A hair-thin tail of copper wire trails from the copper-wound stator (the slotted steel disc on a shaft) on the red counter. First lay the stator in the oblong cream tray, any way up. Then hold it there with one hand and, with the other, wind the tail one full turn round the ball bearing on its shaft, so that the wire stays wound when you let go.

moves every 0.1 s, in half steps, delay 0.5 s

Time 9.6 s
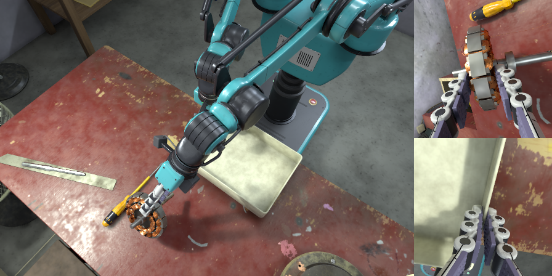C562 R501694365498600501420498560003e539574443 L466668294450581468549557566032e576609388

R497426508500498500500 L550468534533470509500
R490408518500494500500 L554476535533470509500
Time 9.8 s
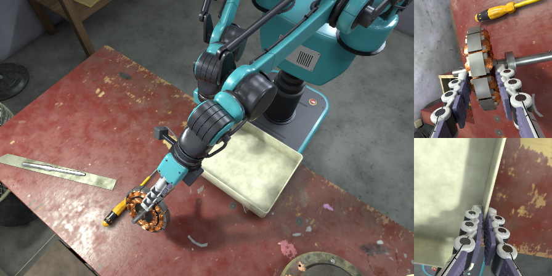C562 R501695365499600500420499560003e539575443 L469661295450582470545553572032e578603390

R473406542500482500500 L555484538533470509500
R454416567500472500500 L557490538535470510500
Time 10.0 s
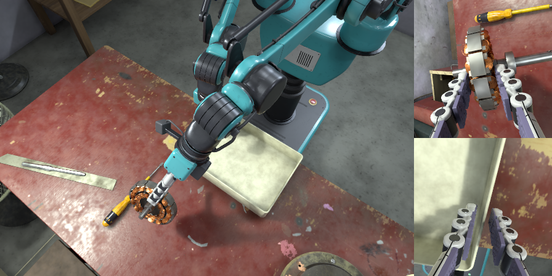C562 R501695365500600500420500560030e538575443 L473656297451583474537547581032e581598390

R440428583500464500500 L558494541535470510500
R434434589500460500500 L560498541535470510500
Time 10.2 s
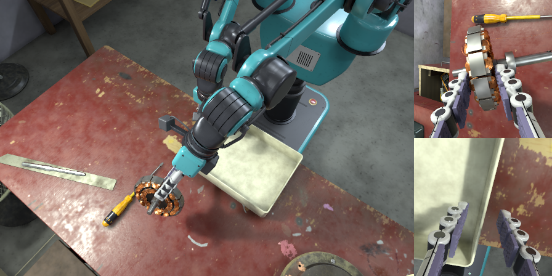C562 R501692365500600500420500560048e539573444 L477654300451585479528538588032e583594391

R434438588500460500500 L560500541535470510500
R439442585499464502500 L562500542535470510500
